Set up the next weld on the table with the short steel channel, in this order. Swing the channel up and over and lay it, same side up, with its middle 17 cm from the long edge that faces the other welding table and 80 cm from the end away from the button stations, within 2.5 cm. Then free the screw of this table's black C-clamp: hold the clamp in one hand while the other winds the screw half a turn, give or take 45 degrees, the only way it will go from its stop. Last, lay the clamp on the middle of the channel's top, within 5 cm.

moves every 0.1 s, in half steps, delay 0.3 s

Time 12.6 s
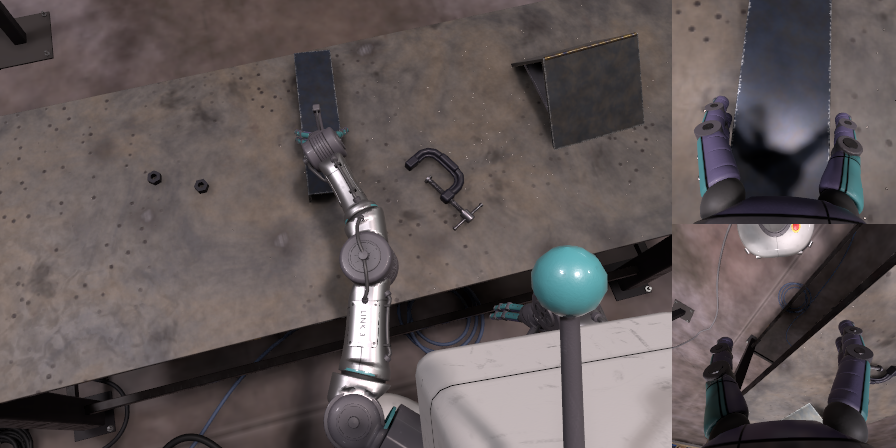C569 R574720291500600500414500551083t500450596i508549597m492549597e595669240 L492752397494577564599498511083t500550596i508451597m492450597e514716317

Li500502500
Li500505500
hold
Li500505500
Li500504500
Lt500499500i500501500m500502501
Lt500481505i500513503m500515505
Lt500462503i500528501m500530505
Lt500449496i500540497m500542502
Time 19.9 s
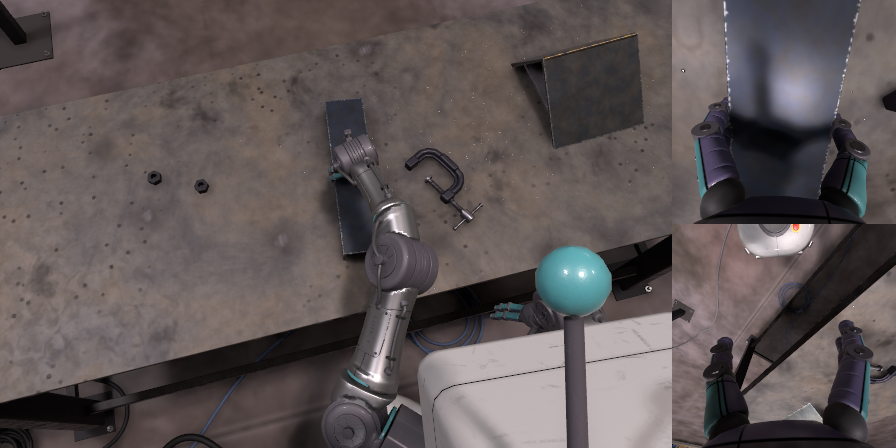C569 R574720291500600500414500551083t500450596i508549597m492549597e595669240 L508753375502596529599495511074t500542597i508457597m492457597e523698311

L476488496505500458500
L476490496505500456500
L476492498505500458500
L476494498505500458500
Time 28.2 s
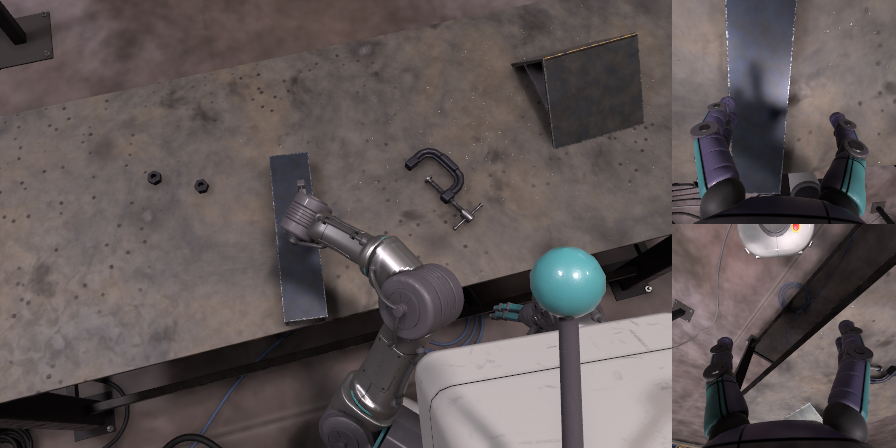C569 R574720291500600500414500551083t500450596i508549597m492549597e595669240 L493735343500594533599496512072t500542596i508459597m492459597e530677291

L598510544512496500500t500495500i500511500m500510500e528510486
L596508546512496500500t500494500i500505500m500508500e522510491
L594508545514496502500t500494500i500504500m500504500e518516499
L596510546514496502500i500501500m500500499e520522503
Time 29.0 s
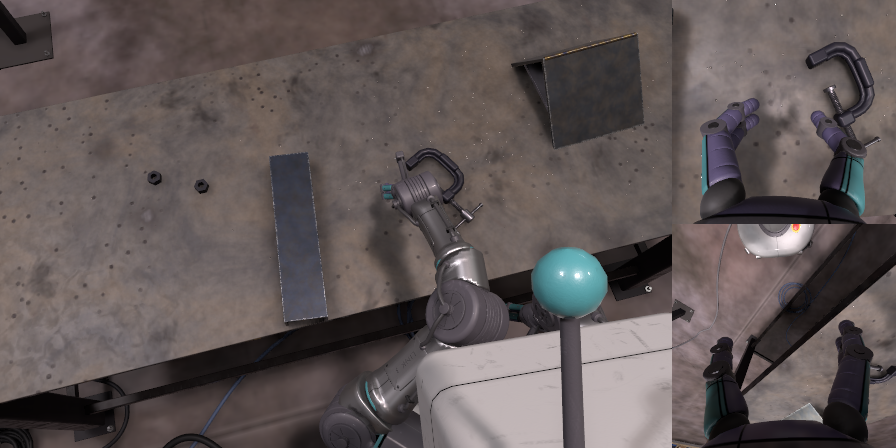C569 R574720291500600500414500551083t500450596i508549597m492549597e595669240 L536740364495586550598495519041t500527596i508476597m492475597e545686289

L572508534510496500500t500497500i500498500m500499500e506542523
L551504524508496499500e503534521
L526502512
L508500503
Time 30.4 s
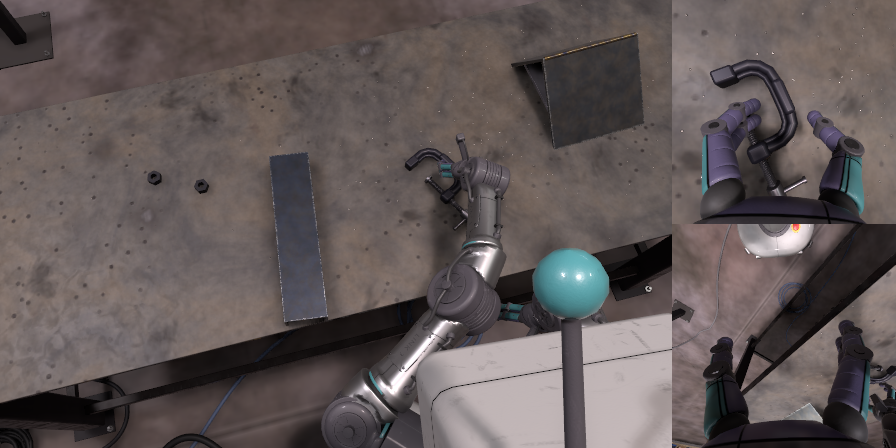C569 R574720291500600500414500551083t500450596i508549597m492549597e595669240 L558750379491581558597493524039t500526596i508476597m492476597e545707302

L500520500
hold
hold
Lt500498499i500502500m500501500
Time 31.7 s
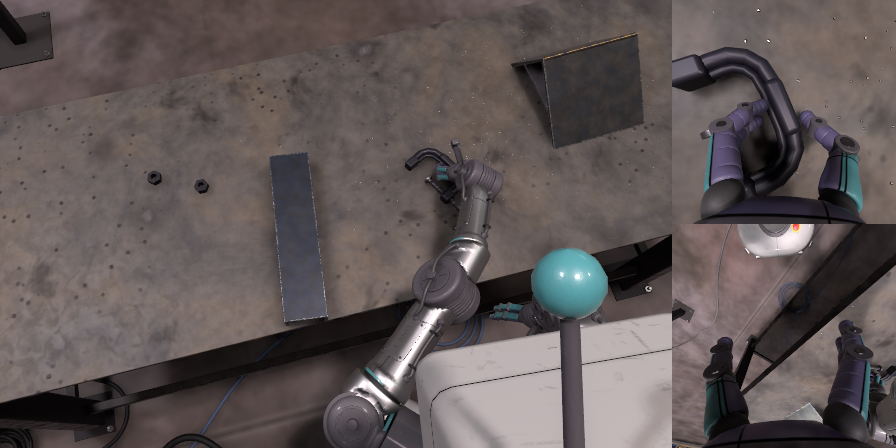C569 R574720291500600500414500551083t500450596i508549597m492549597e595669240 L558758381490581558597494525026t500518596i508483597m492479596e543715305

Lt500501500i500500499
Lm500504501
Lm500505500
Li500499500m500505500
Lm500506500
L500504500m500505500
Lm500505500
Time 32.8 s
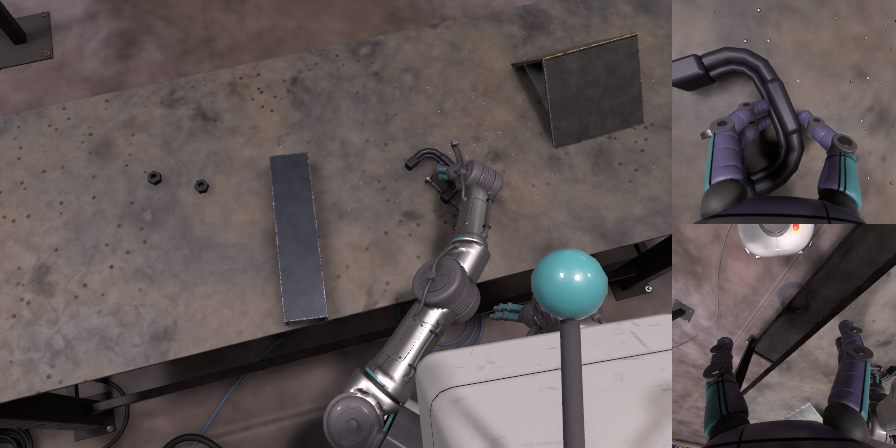C569 R574720291500600500414500551083t500450596i508549597m492549597e595669240 L558758381490581558597494525021t500517596i508483596m492488597e543715305

hold
Lt500492498i500505499m500505498
Lt500478489i500517494m500516492
Lt500468477i500527486m500525483
Lt500467473i500527484m500528480
Lt500468474i500527484m500529480
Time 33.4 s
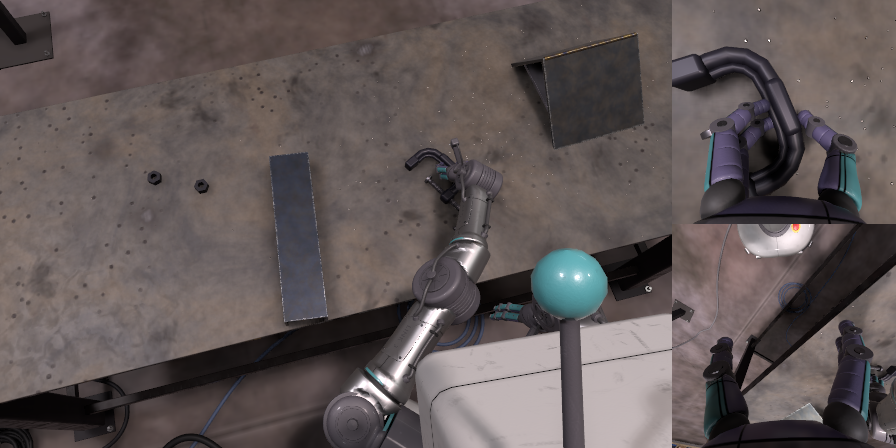C569 R574720291500600500414500551083t500450596i508549597m492549597e595669240 L558758381490581558597493525017t500516596i508485596m492491596e543715305

Lt500469476i500526485
Lm500529479
hold
hold
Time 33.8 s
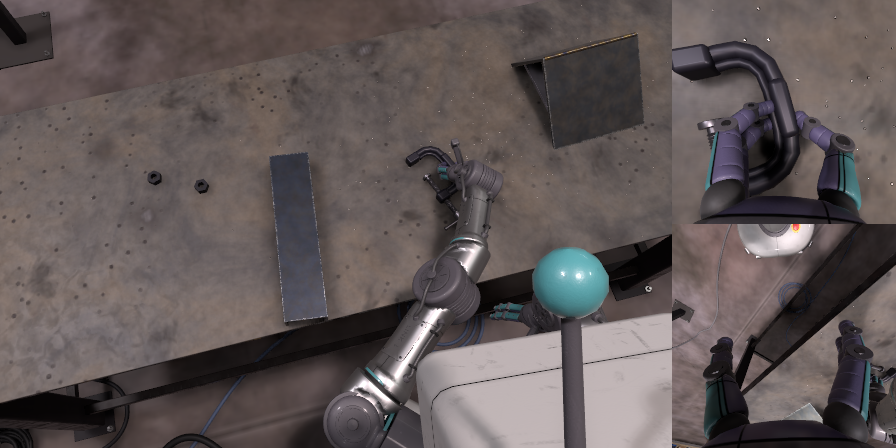C569 R574720291500600500414500551083t500450596i508549597m492549597e595669240 L558758381490581558596493526012t500513594i508488595m492491596e543715305

R493500507507504507500t500503500i500497500m500497500 L500482500
R486502514516506517500t500507500i500493500m500493500 L500464500
R479502517521508522500t500510500i500490500m500490500 L500450500
R477502519523510524500t500511500i500489500m500489500 L499444496t500473479i500527483m500531477
R477504521522510526500t500510500i500489500m500489500 L488442488498498498500t500475482i500529482m500532475
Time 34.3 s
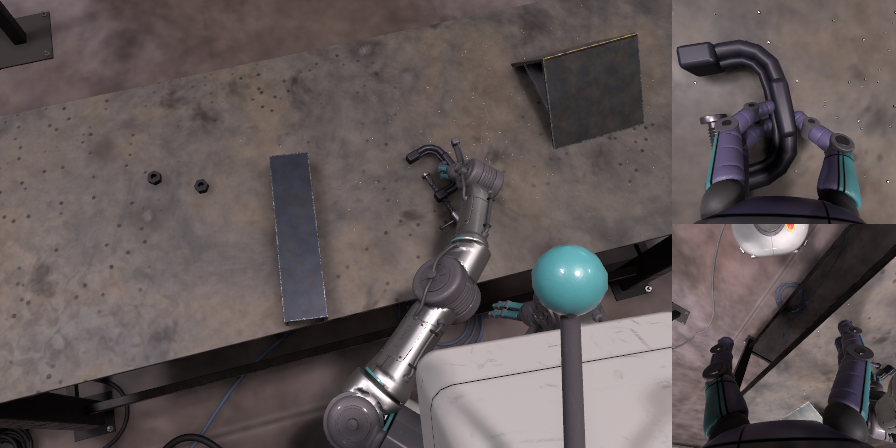C569 R572720293494600506416492553082t500453596i508546597m492546597e596669240 L558755381490581558596493526011t500511593i508487596m492491596e543713305

R477504519524510526500t500508500i500489500m500489500 L477438476493496495500t500477484i500530480m500533473
R477504519524510526500t500506500i500489500m500489500 L464444462489492492500t500478486m500534472
R477504519524510526500t500505500i500489500m500489500 L452454448485488490500
R477506521524510526500t500505500i500494500m500494500 L444460443481488489500
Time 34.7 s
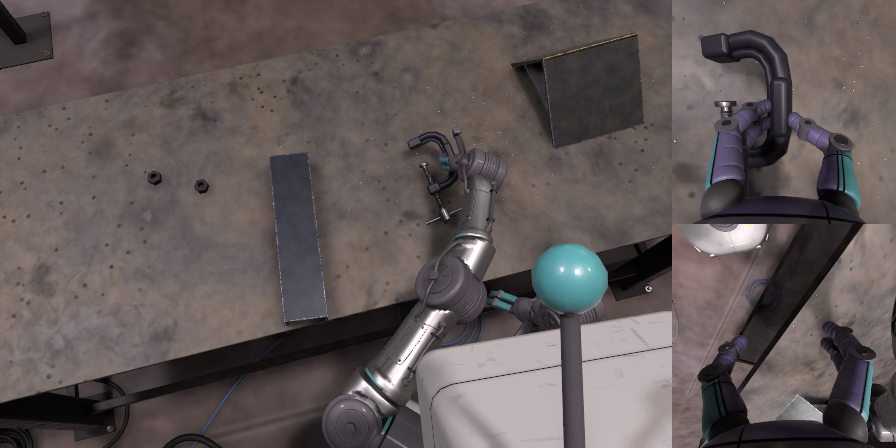C569 R566721298475593526425464556054t500466596i508531597m492531597e600669238 L555742378492583555596491528009t500508591i508486597m492489598e544703302

R477506521524510526500t500507500i500495500m500495500 L442460442481488489500
R477504521522510526500t500508500i500496500m500496500 L444462445481486489500
R477504521523510524500t500500499i500496499m500496499 L448464447483488489500
R475506520525510524500t500515496i500485496m500485496 L456470457485490492500
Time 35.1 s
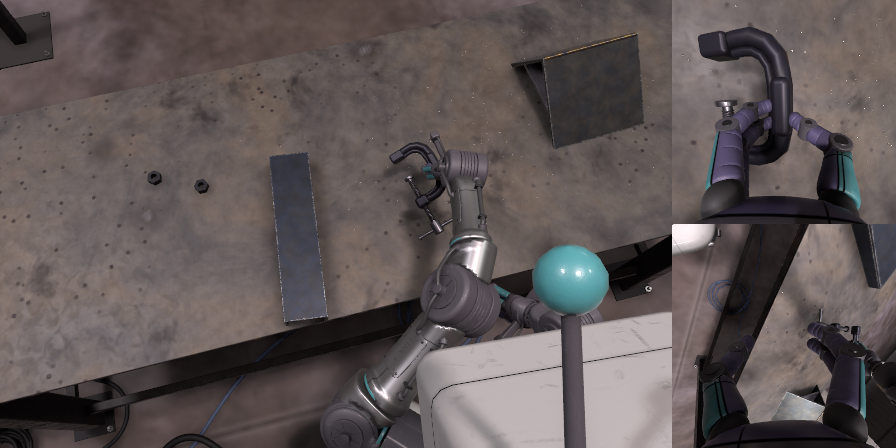C569 R561722303462582542437443553042t500471597i508524597m492524597e603670238 L545735367495589545592487537009t500508592i508486597m492490598e542687293

R475506520524510526500t500503500i500499500m500499500 L468476469489492494500
R477504521524510526500t500509498i500496499m500496499 L484486483494496497500t500477487i500530479
R477504521524510526500t500497501i500506501m500506501
R477506521524510526500
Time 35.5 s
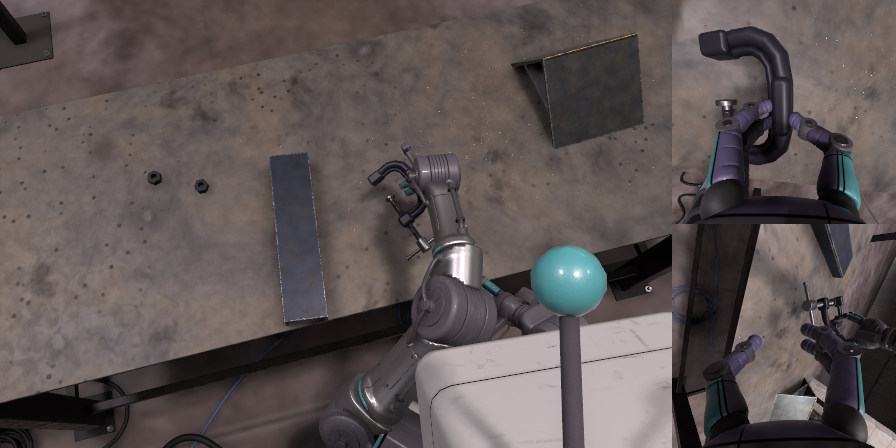C569 R555723308450562560456422544023t500481595i508515596m492515596e603671240 L535729357499594534588485546009t500509592i508486597m492490598e537678288

R477506521524510526500
R477504521525510524500 Lt500474483i500527480
R477504521523510524500
R479506517519508521500
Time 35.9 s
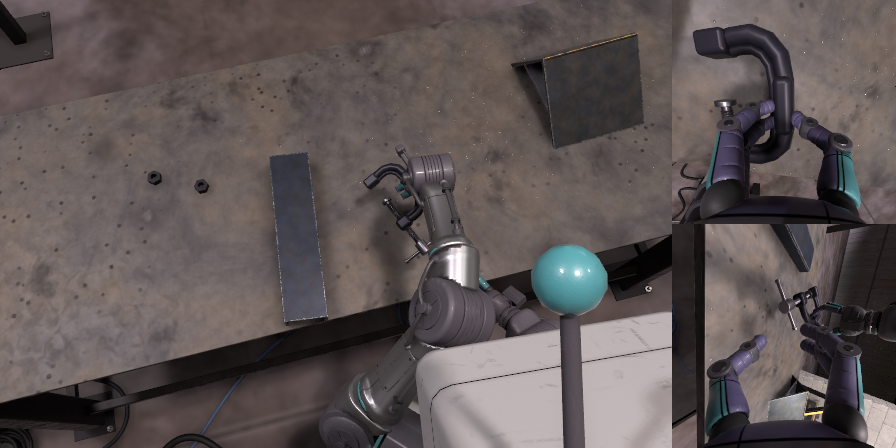C569 R550724313446543572473410533029t500479596i508520596m492520596e602675245 L535729357499594534588485546010t500511594i508488596m492491597e537678288

R484504512516506517500
R491500507511504510500
hold
hold
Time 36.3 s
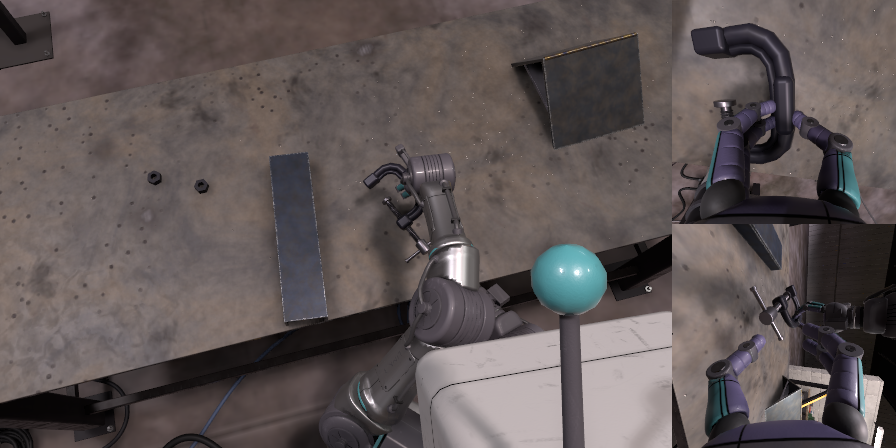C569 R546725317445523580490403521030t500479596i508520596m492520596e600680252 L535729357499594534588485546010t500511594i508489596m492492597e537678288

hold
R497514508508500501500
R493528517516498502500
R488538524522498503500
R487540528526498504500
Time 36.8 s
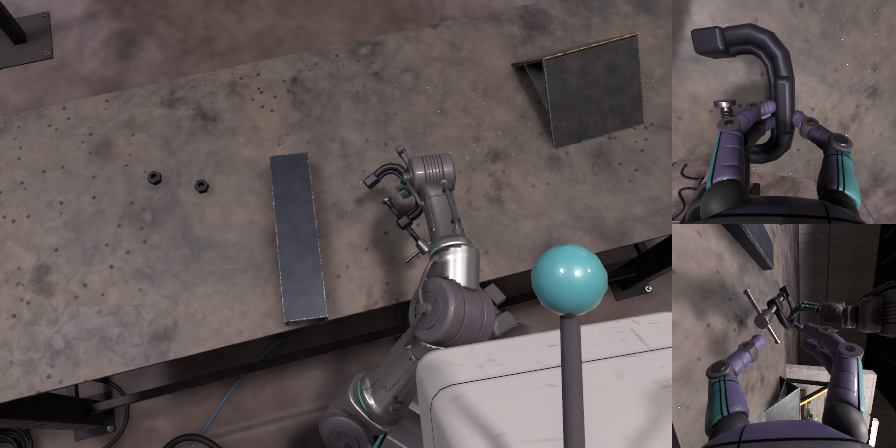C569 R545726318445518582492402517030t500479596i508520596m492520596e599682254 L535729357499594534588485546010t500511594i508489596m492492597e537678288

R485532528520498503500
R482520525512500502500
R482510523506500501500e493536517
R485502520e500526510 Lm500531471
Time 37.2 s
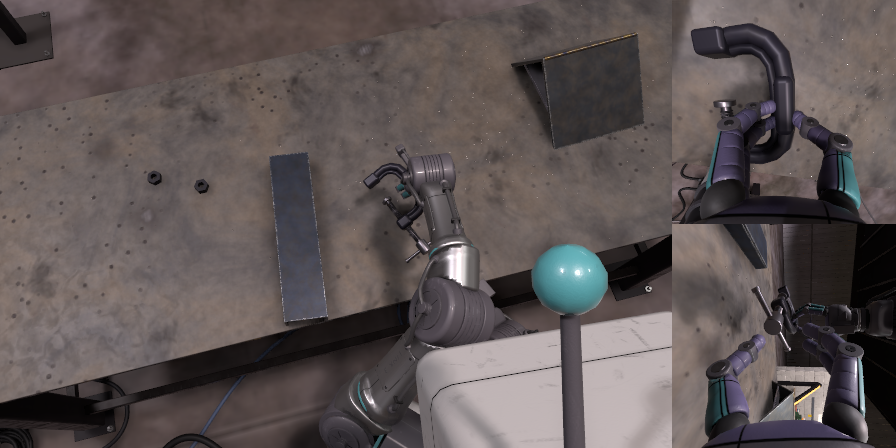C569 R543733323444505583494400502030t500478596i508520596m492520596e598694263 L535729357499594534588485546010t500511594i508489596m492492597e537678288

R494498513
R497498504
hold
hold
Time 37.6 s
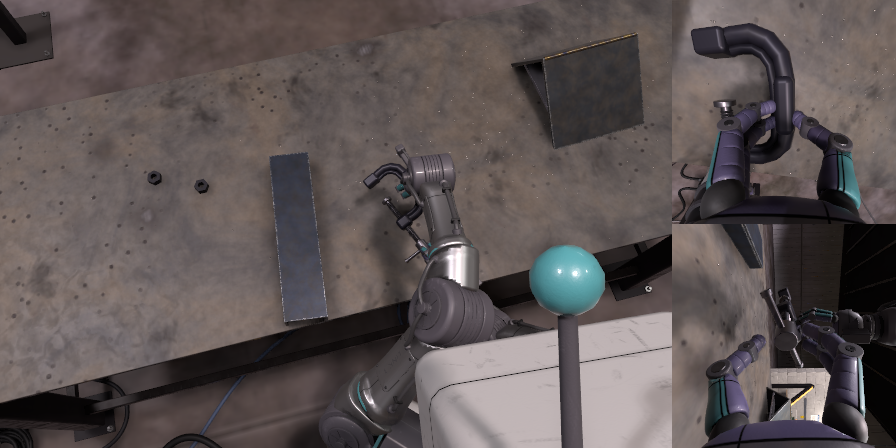C569 R539735329444501583495400498030t500478596i508520596m492520596e596699265 L535729357499594534588485546010t500511594i508489596m492492597e537678288

Rt500501500i500499500m500499500
Rt500505500i500496500m500496500
hold
Rt500505500i500496500m500496500
Rt500505500i500496500m500496500
Rt500504500i500496500m500496500
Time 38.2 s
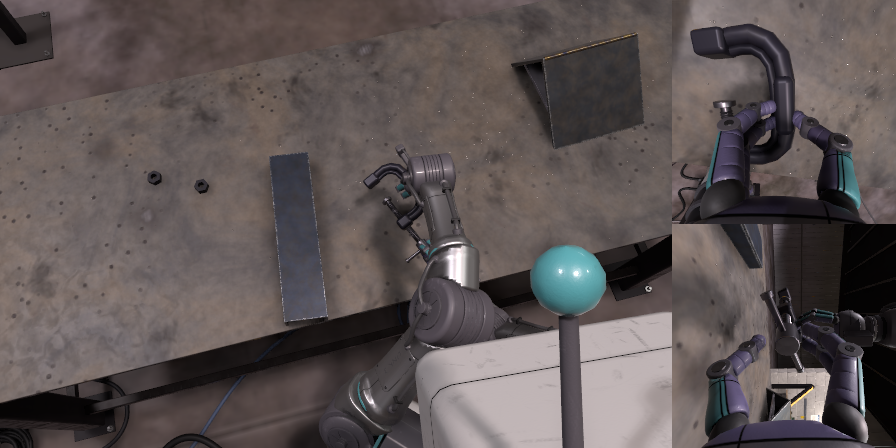C569 R539735329444501583495400498025t500482596i508518596m492518596e596699265 L535729357499594534588485546010t500511594i508489596m492492597e537678288

Rt500505500i500496500m500496500
Rt500505500i500496500m500496500
Rt500499500i500496500m500496500
Rt500507497i500495498m500495498
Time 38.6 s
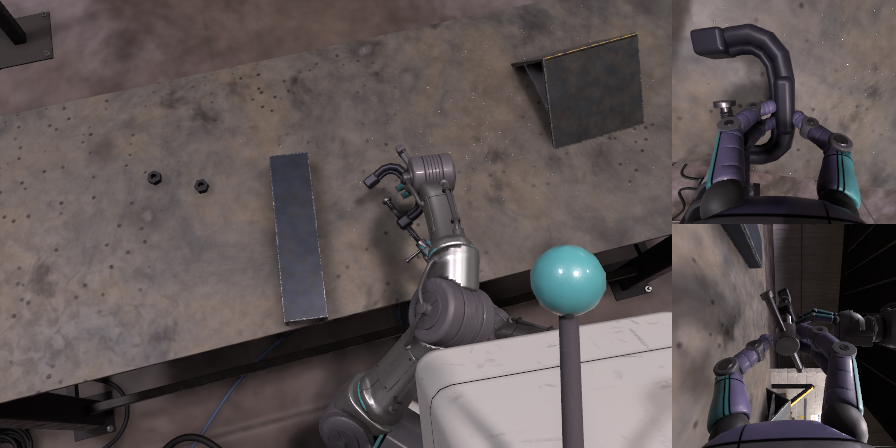C569 R539735329444501583495400498017t500486596i508514596m492514596e596699265 L535729357499594534588485546010t500511594i508489596m492492597e537678288

Rt500522488i500484493m500484493
Rt500532475i500476486m500476486
R500500498499500504500t500533471i500474483m500473483 Lm500531470
R500500500489500519500i500473483m500471482
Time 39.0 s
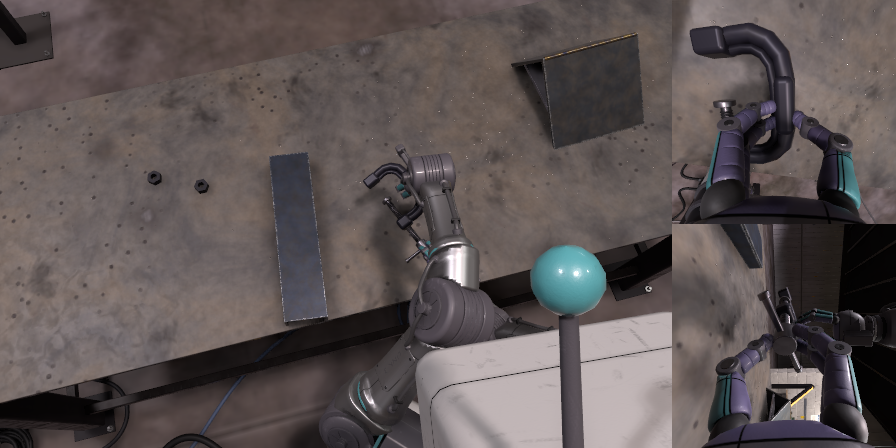C569 R539735329444501583495400498012t500489595i508511596m492512596e596699265 L535729357499594534588485546010t500511594i508489596m492492597e537678288

R500500500476500535500t500531473
R500500498461502557500
R500500498450502573500
R500500500445500580500
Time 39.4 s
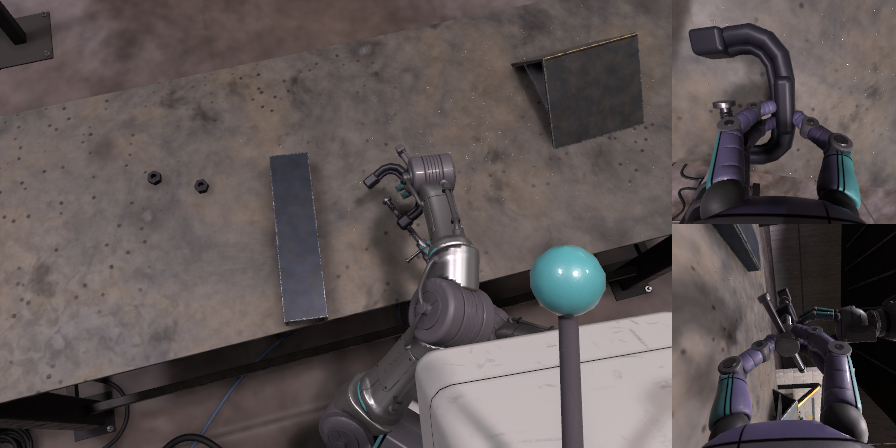C569 R539735329444501583509401507010t500490595i508511596m492512596e599702265 L535729357499594534588485546010t500512594i508489596m492492597e537678288

R500500500444500582500
R500498500444502582500
R500498498445500580500 Lt500472481
R500500498445500580500
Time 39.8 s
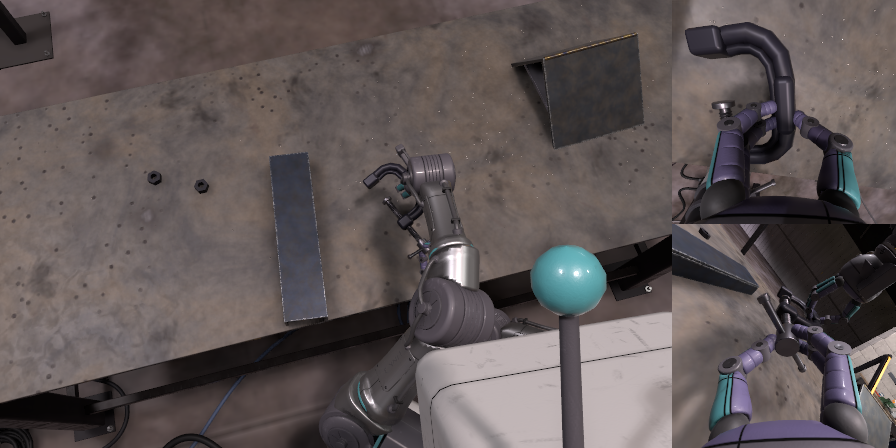C569 R539735329444501583560432542010t500490595i508511596m492512596e606712266 L535729357499594534588485546010t500512595i508489596m492492596e537678288

R500500500445500580500
R498500500444500582500
R500500498444502582500
R500500498445502580500
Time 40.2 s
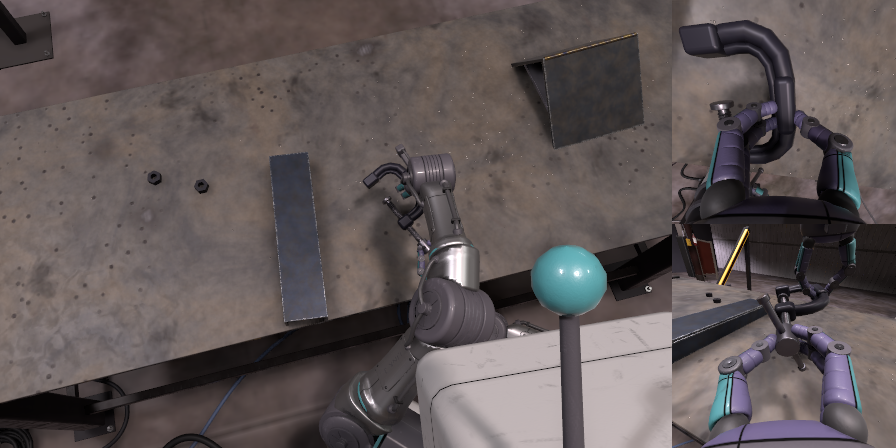C569 R539735329444501583582510556010t500490595i508511596m492512596e610724265 L535729357499594534588485546010t500512595i508490595m492493596e537678288

R498500498445500580500t500530474i500472482m500470480
R500500498445500580500
R500498498444500582500e488552488
R498498498444502582500
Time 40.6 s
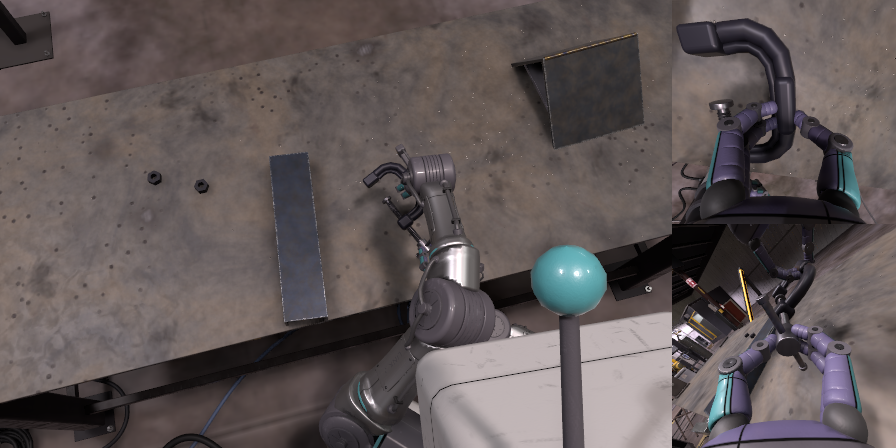C569 R539735329444501583561569540010t500491594i508511596m492512596e610735263 L535729357499594534588485546010t500512595i508490595m492493596e537678288

R498500498447502579500
R500500498458500562500 Lt500471480i500524483
R500500498468500546500
R501500496484500524500
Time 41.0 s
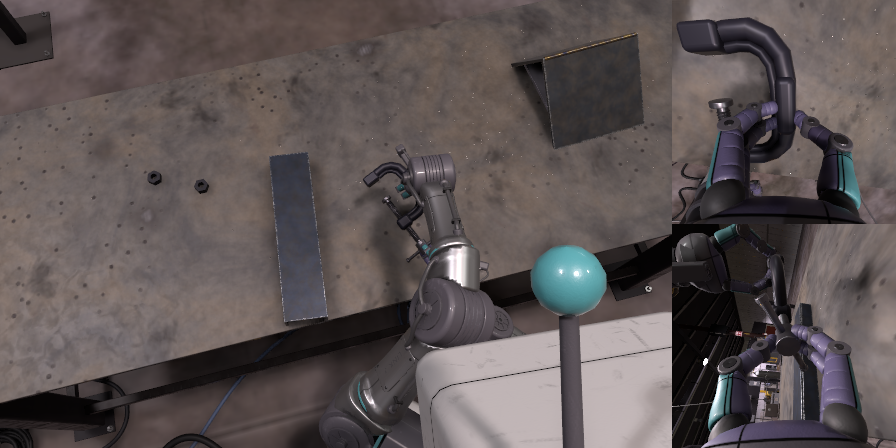C569 R539735329444501583500600499010t500491594i508511596m492512596e606746260 L535729357499594534588485546010t500512595i508490595m492493596e537678288

R499500496495500507500
hold
Rt500530475
Rt500525483i500478487m500476486
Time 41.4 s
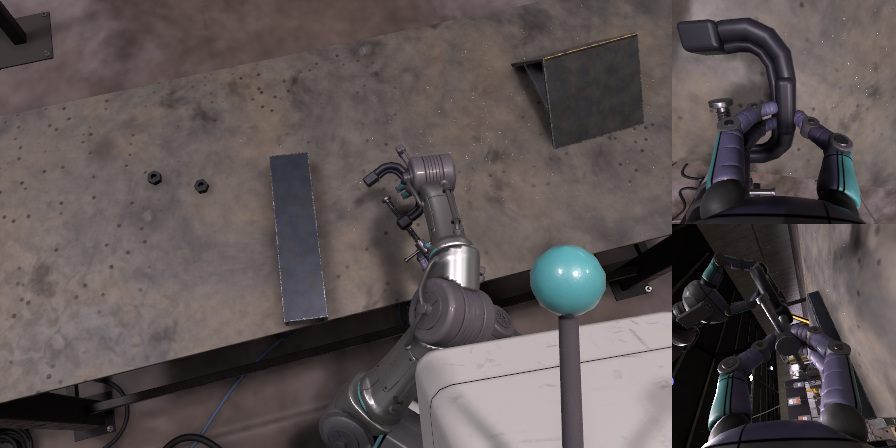C569 R539735329443501582484598488010t500491594i508511596m492512596e605749259 L535729357499594534588485546010t500512595i508490595m492492596e537678287

Rt500509496i500492497m500491497
Rt500499500i500501500m500500501
Rm500501500
R500500498i500501500
Rt500501499m500501499
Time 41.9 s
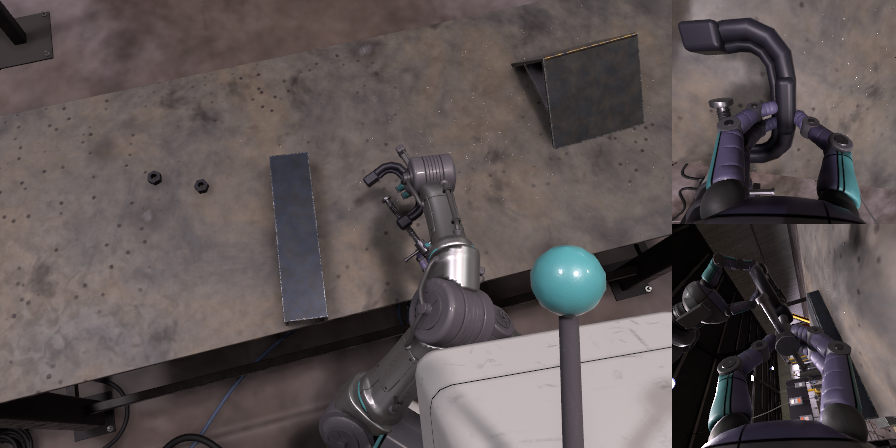C569 R539735329443501582484598488013t500488595i508512596m492513597e605749259 L535729357499594534588485546010t500512595i508490595m492492596e537678288

Rt500499500i500502500m500503500
Rt500493500i500507500m500507500
Rt500489500i500510500m500508500
Ri500508500m500506500
Rt500495501i500504500
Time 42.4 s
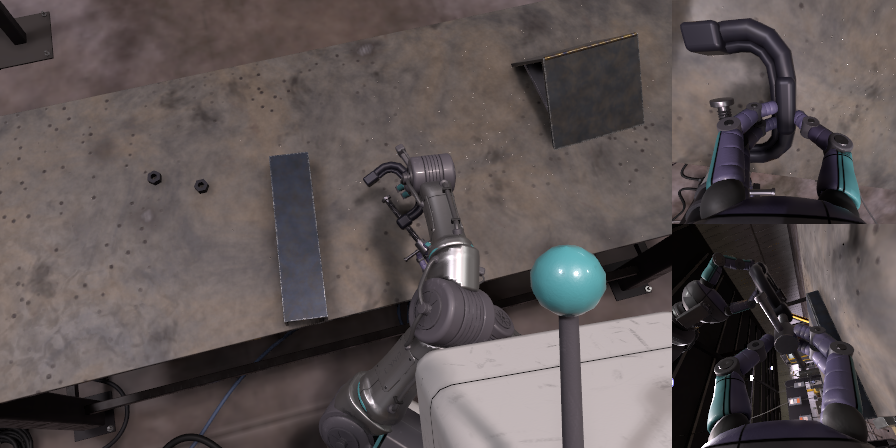C569 R539735329443501582484598488019t500486595i508515597m492516597e605749259 L535729357499594534588485546010t500512595i508490595m492493596e537678288

hold
R503498496
R511498483
R519498471
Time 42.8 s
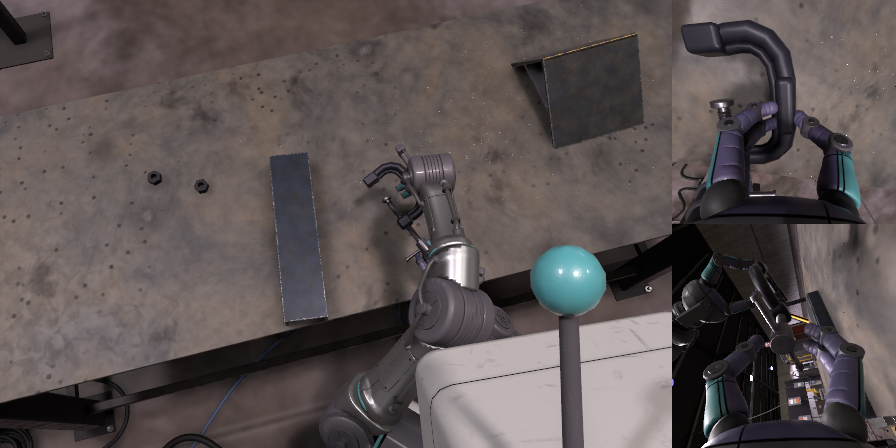C569 R539735329443501582485598488034t500477596i508522597m492522597e605749259 L535729357499594534588485546010t500512595i508490595m492493596e537678288

R527498458
R530498452
R527498458
R519498469
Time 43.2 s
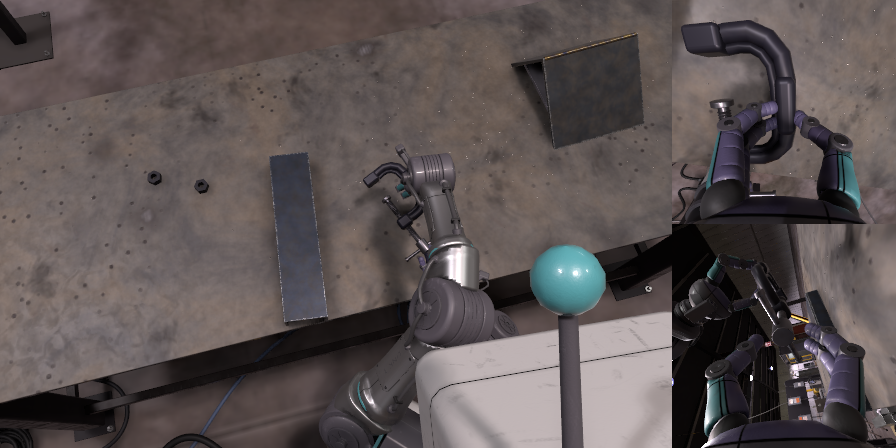C569 R542735325443501582485598488034t500477596i508522597m492522597e610751256 L535729357499594534588485546010t500512595i508490595m492493596e537678288

R511500483
hold
hold
hold
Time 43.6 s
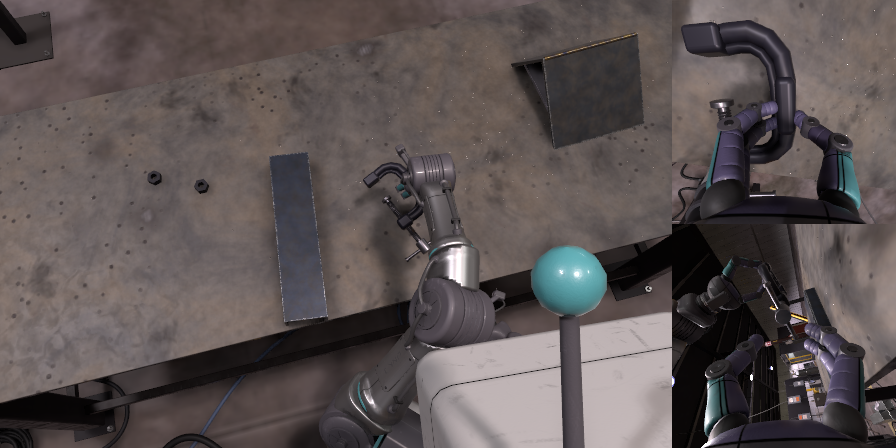C569 R547735317443501582485598488034t500477596i508522597m492522597e615752251 L535729357499594534588485546010t500512595i508490595m492493596e537678288

L477496490497508506500
L454498483494516509500
L435500478494522511500
L423500474492526513500
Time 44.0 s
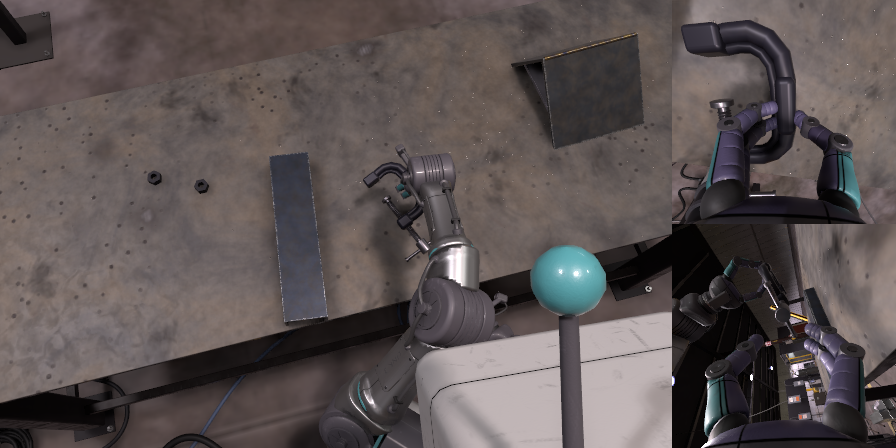C569 R548735317443501582485598488034t500477596i508522597m492522597e615752251 L533729357498594534589486544010t500512595i508490595m492493596e536678287

L416500470492528515500
L414500468492530515500
L416500468492530515500
L418502471494528515500
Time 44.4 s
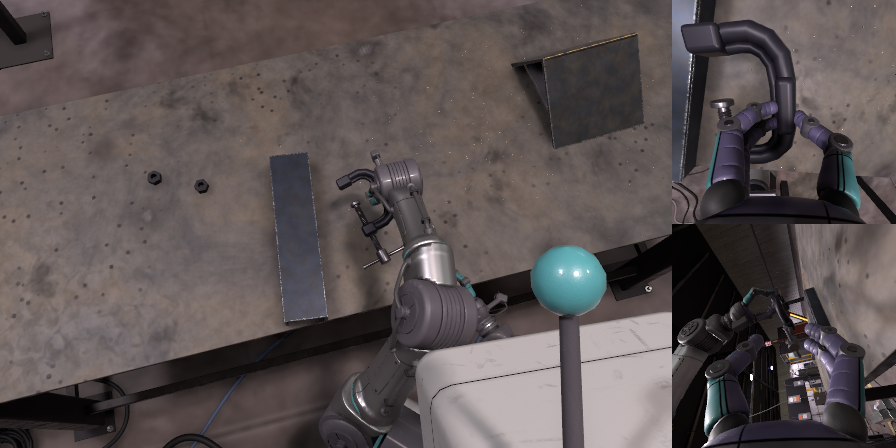C569 R548735317443501582485598488034t500477596i508522597m492522597e615752251 L514730350495596529597498524010t500512595i508490595m492493596e528672286

L422512471494526515500
L429522475494522511500
L446534481497512508500i500524484
L464544486499504504500
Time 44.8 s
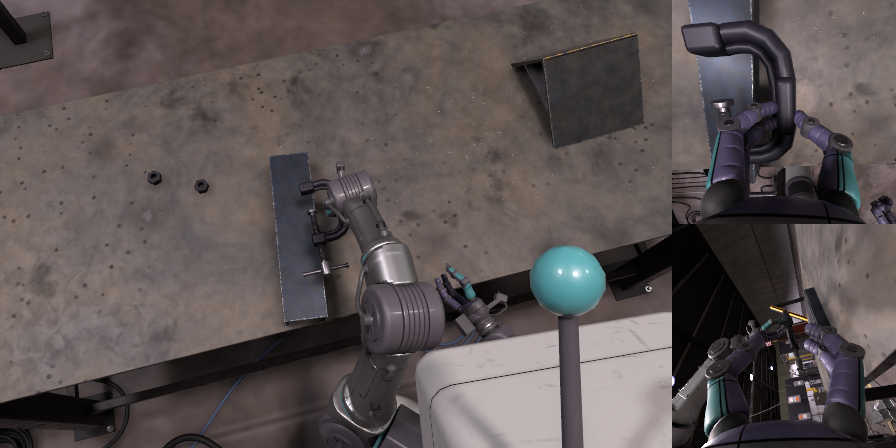C569 R548735317443501582485598488034t500477596i508522597m492522597e615752251 L497732344491596525600508503010t500512595i508490595m492493596e518668285

L475546490500502502500
L483540493
L491532494
L498522498
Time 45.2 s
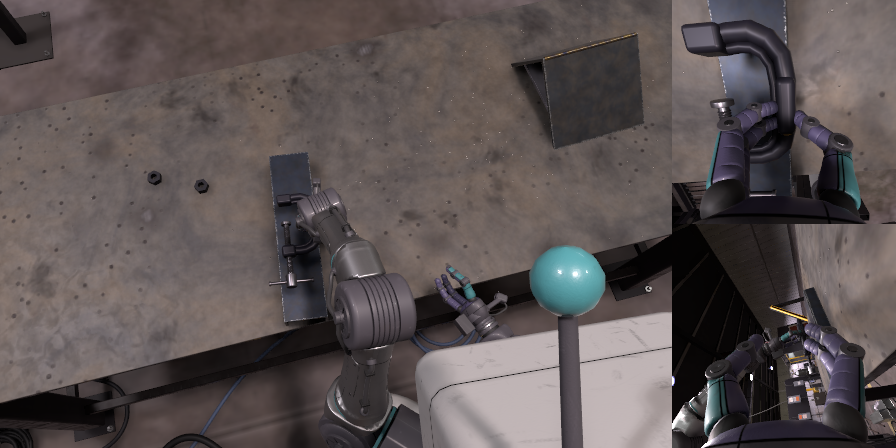C569 R548735317443501582485598488034t500477596i508522597m492522597e615752251 L489743341491596525599510499010t500512595i508490595m492493596e510669288

L500510498
hold
hold
L500502500t500477487i500519489m500525481
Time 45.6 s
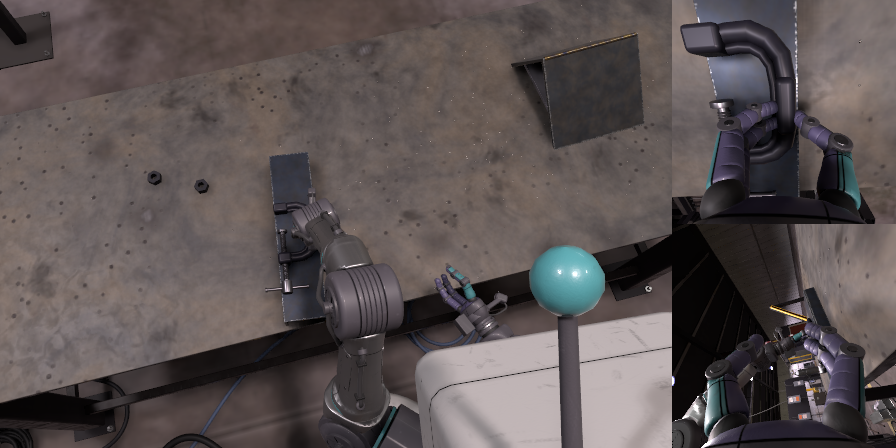C569 R548735316443501582485598488034t500477596i508522597m492522597e615752251 L488747341490596525599510499010t500512595i508490595m492493596e509670291

Lt500491497i500507497m500510495
Lt500501500i500500501m500500501
Li500499500m500499500
Lt500501500
Li500500499m500500499
Lt500502500i500498500m500498500
Lt500507500i500492500m500491499
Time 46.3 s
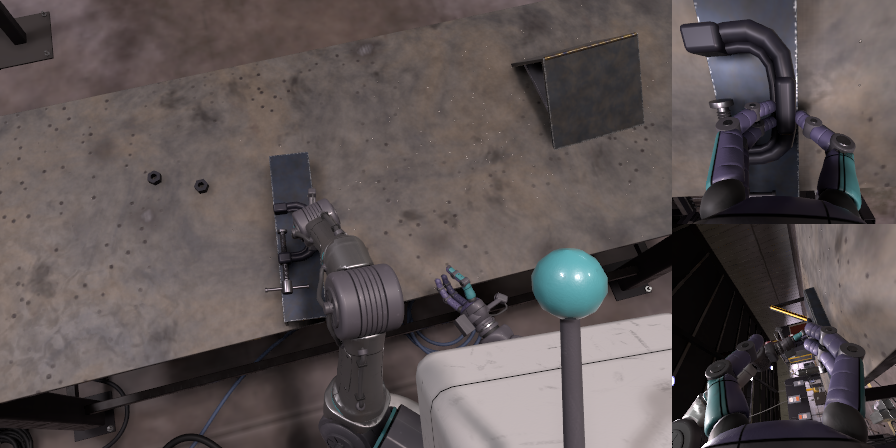C569 R548735316443501582485598488034t500477596i508522597m492522597e615752251 L488747341490596525599510499015t500515595i508488596m492490597e509670291

Lt500513501i500488501m500485500
Lt500511501i500490501m500487500
Lt500505501
Lm500497500
L500494498t500498500
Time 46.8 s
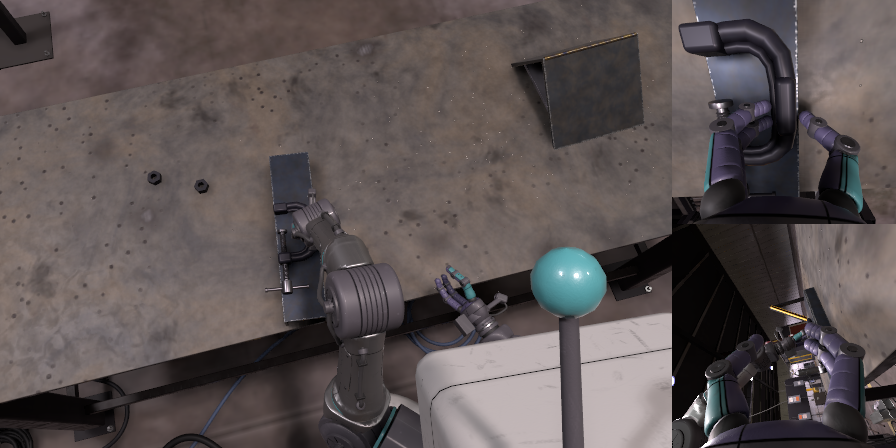C569 R548735316443501582485598488034t500477596i508522597m492522597e615752251 L488747341490596525599511499031t500523596i508480596m492481596e509670291

L500476498t500499500
L500452498
L502432488
L506420477
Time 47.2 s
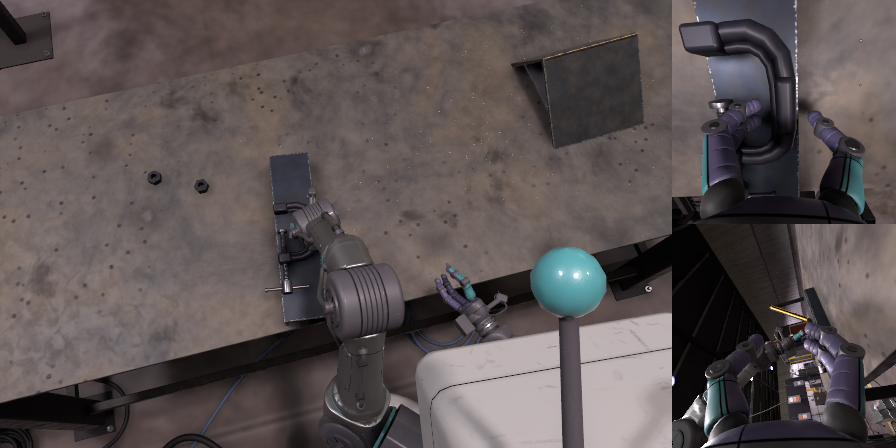C569 R548735316443501582485598488034t500477596i508522597m492522597e615752251 L488745341490596525599511499038t500525596i508476597m492476596e509670290

L507414467e529476442
L508414463e541484446
L507430467e541494460
L506452477e530500476
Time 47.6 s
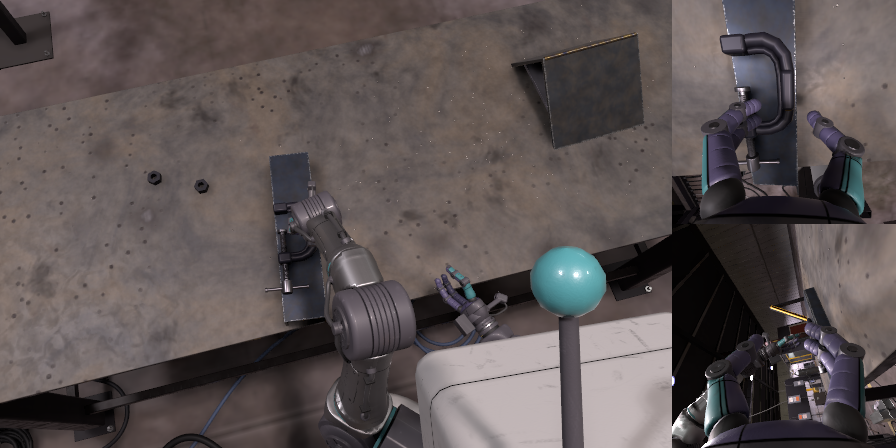C569 R548735316443501582485598488034t500477596i508522597m492522597e615752251 L489728336490596525599511499038t500525596i508476597m492476596e514665279

L502474488e516500490
hold
hold
hold
